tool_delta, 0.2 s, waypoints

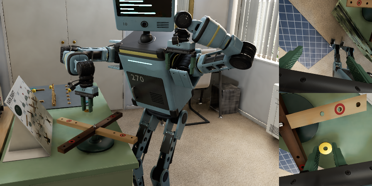R -255 511 1285, -1 100 0, -88 -1 48, 31. L 177 275 1171, -1 100 0, -78 -1 62, 110. Base. Camera 643, 0 31 95, 100 -1 0

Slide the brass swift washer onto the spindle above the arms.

R527453496501501500490 L500500500500500500500 B500500500
